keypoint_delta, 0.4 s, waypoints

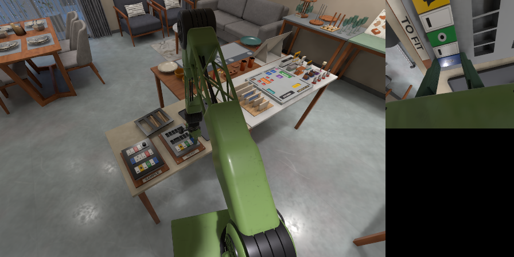R 4 944 712, 0 100 0, -55 0 83, 44. Head -11 49. Camera 986, 0 75 66, 100 0 0

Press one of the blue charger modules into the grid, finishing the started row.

R500499500506500492494500509 E500500
